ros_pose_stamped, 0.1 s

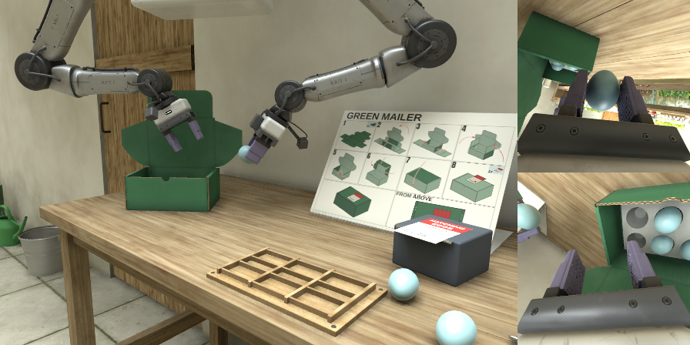R -30 -69 186, -6 47 -88, 12 -87 -47, 58. L -17 112 157, 10 -55 -83, 95 31 -10, 41. Base. Camera 938 347 291, -96 -22 -18, -22 97 0
right_pose: {position: {x: -0.0302, y: -0.0692, z: 0.1860}, orientation: {x: -0.968, y: -0.065, z: 0.016, w: 0.243}}
right_gripper: {position: 0.0575}
left_pose: {position: {x: -0.0165, y: 0.1118, z: 0.1573}, orientation: {x: 0.549, y: 0.783, z: -0.208, w: 0.208}}
left_gripper: {position: 0.0407}
base: {forward: 0.0000, left: 0.0000, turn_left: 0.000}

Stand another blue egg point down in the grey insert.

right_pose: {position: {x: -0.0234, y: -0.0157, z: 0.1957}, orientation: {x: -0.946, y: -0.064, z: 0.021, w: 0.316}}
left_pose: {position: {x: -0.0247, y: 0.0917, z: 0.1635}, orientation: {x: 0.615, y: 0.719, z: -0.214, w: 0.241}}
left_gripper: {position: 0.0368}
base: {forward: -0.0001, left: -0.0001, turn_left: 0.000}
